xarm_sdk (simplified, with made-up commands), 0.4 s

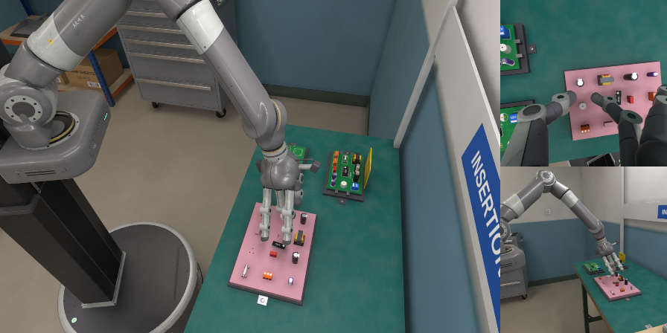R 669 -154 90, 26 -21 -94, -50 -87 5, 25, tips 0 -25 176, 30 125 157, 0 23 178, -30 124 157. Camera 539 -675 811, 2 69 -73, 100 -8 -4
arm.set_servo_cartesian([669.3, -153.9, 89.7, 176.9, -19.3, -28.7])
arm.set_gripper_position(141)
arm.move_thumb(0.0, -25.1, 175.8)
arm.move_index(30.3, 124.6, 157.1)
arm.move_middle(0.0, 23.5, 178.3)
arm.move_ring(-30.3, 124.4, 157.2)

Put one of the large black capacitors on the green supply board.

arm.set_servo_cartesian([654.9, -241.3, 88.4, 176.6, -30.5, -33.8])
arm.set_gripper_position(142)
arm.move_thumb(0.0, -24.4, 175.7)
arm.move_index(30.3, 123.9, 157.6)
arm.move_middle(0.0, 23.6, 178.3)
arm.move_ring(-30.3, 124.3, 157.4)
